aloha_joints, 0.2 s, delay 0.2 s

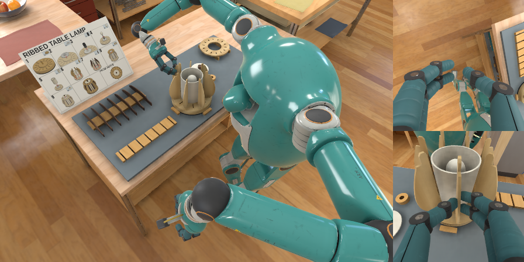R joints 60 89 -73 85 -33 98 137, 301 -370 160, -51 68 -52, 76 64 9, 0, tips 0 -8 145, 12 9 146, -12 7 147. L joints 96 100 -74 114 111 -75 132, 427 338 294, 21 -20 -96, 10 -97 22, 13, tips 0 16 146, 12 -15 147, -12 -14 147. Torso joints 474. Base. Camera 458 537 953, -17 -56 -81, -97 26 2
[1.678, 1.754, -1.292, 1.987, 1.933, -1.309, 2.309, 0.10, 0.000, 0.016, 0.146, 0.012, -0.015, 0.147, -0.012, -0.014, 0.147, 1.041, 1.556, -1.272, 1.478, -0.573, 1.708, 2.387, 0.00, 0.000, -0.008, 0.145, 0.012, 0.009, 0.146, -0.012, 0.007, 0.147, 0.474, 0.000, 0.000, 0.000]

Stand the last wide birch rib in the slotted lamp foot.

[1.678, 1.752, -1.292, 1.987, 1.932, -1.310, 2.309, 0.10, 0.000, 0.016, 0.146, 0.012, -0.015, 0.147, -0.012, -0.014, 0.146, 1.034, 1.536, -1.276, 1.446, -0.582, 1.712, 2.370, 0.03, 0.000, -0.011, 0.146, 0.012, 0.012, 0.146, -0.012, 0.010, 0.147, 0.474, 0.000, 0.000, 0.000]
